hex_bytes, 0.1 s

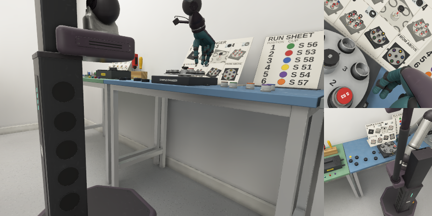R 176 -70 878, 0 100 0, 69 0 72, 47, tips 15 15 124, 24 78 125, 6 78 125, -10 41 61, -22 40 55. Base. Camera 861, 1 17 98, 100 -3 0

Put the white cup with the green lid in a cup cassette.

69B8008468008038497FB8008008008008008008008008008008008007FC7FE816800800800
